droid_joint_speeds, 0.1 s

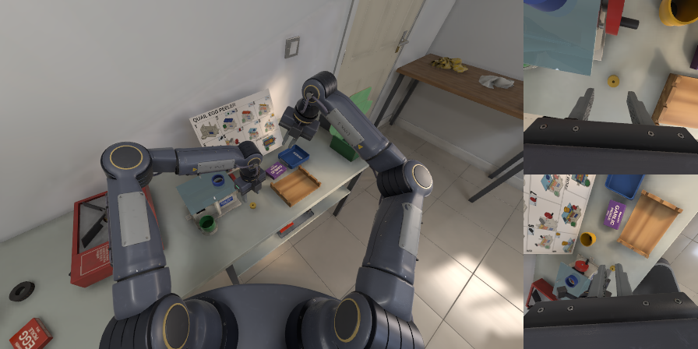R joints 22 71 97 72 95 -100 71, 582 -90 1093, 17 24 -95, -35 -89 -29, 13. L joints 11 65 51 89 109 -73 106, 499 43 895, 1 2 -100, 67 -74 0, 52. Torso joints 547. Base. Camera 52 0 1557, 64 0 -77, 0 -100 0

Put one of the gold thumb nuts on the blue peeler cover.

[0.00, 0.00, 0.00, 0.00, 0.00, 0.00, 0.00, 0.88, -0.01, 0.02, -0.01, -0.02, -0.01, 0.01, -0.01, 0.54, -0.001, 0.000, 0.000, 0.00]
